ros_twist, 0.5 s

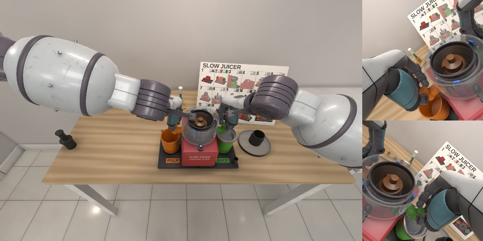R 600 -177 182, 0 0 -100, 98 18 0, 11, tips 22 42 153, 34 75 155, 9 71 154. L 598 28 183, 3 -1 -100, -99 17 -3, 10, tips 20 -43 152, 34 -75 154, 8 -71 154. Base. Head 0 48. Camera 203 0 642, 67 0 -74, 0 -100 0

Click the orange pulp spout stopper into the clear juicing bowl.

right_twist: {linear: {x: 0.001, y: 0.000, z: -0.035}, angular: {x: 0.00, y: 0.00, z: 0.00}}
right_gripper: {position: 0.000}
right_thumb: {thumb_x: 0.000, thumb_y: 0.013, thumb_z: -0.006}
right_index: {index_x: 0.000, index_y: -0.007, index_z: -0.004}
right_middle: {middle_x: -0.001, middle_y: -0.007, middle_z: -0.003}
left_twist: {linear: {x: 0.001, y: -0.002, z: -0.034}, angular: {x: 0.00, y: 0.00, z: 0.00}}
left_gripper: {position: 0.000}
left_thumb: {thumb_x: 0.003, thumb_y: -0.011, thumb_z: -0.004}
left_index: {index_x: -0.001, index_y: 0.007, index_z: -0.002}
left_middle: {middle_x: 0.001, middle_y: 0.006, middle_z: -0.003}
cmd_vel: {linear: {x: 0.000, y: 0.000}, angular: {z: 0.000}}
head: {pan: 0.00, tilt: 0.00}
